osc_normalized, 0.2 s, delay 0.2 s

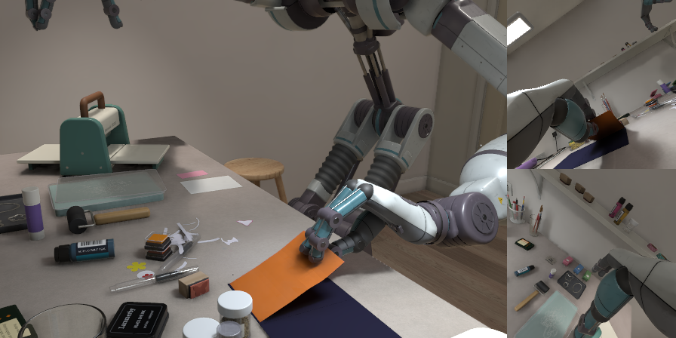R 851 43 1110, 0 0 -100, 100 0 0, 119, tips 21 -14 152, 30 130 154, 6 130 155. L 729 585 808, 86 -17 -48, -48 6 -88, 0, tips 22 -47 153, 30 -63 154, 6 -64 154. Camera 1155 1010 1107, -57 -77 -29, -80 60 0

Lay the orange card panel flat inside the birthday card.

[0.000, 0.000, 0.000, 0.000, 0.000, 0.000, -1.00, 0.000, 0.000, 0.000, 0.000, 0.000, 0.000, 0.000, 0.000, 0.000, -0.020, 0.005, -0.057, 0.008, 0.035, 0.000, 1.00, 0.000, 0.000, 0.000, 0.000, 0.000, 0.000, 0.000, 0.000, 0.000]
